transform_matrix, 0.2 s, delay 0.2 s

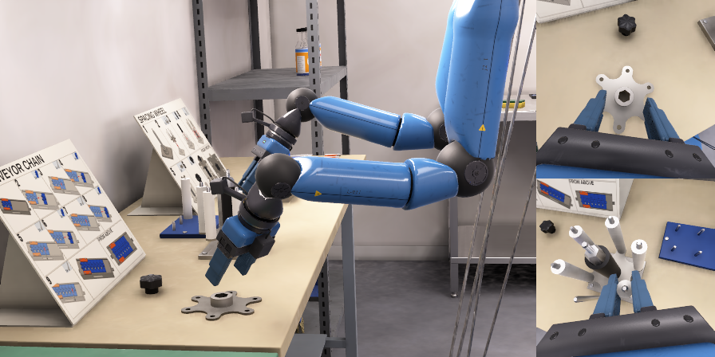R 583 -130 131, 57 27 -78, 44 -90 0, 22. L 523 283 70, 50 -30 -81, -51 -86 0, 61. Base. Camera 145 1691 517, 20 -96 -19, -98 -20 -5
right matrix: 0.699 0.437 0.566 0.583 0.340 -0.899 0.275 -0.130 0.629 0.000 -0.777 0.131; gripper: 0.022
left matrix: 0.698 -0.513 0.500 0.523 -0.415 -0.858 -0.302 0.283 0.584 0.003 -0.811 0.070; gripper: 0.061
base: 0.000 0.000 0.000

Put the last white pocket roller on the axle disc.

right matrix: 0.699 0.437 0.566 0.583 0.338 -0.899 0.277 -0.129 0.630 -0.002 -0.777 0.130; gripper: 0.036
left matrix: 0.698 -0.513 0.500 0.524 -0.414 -0.858 -0.302 0.283 0.584 0.004 -0.811 0.070
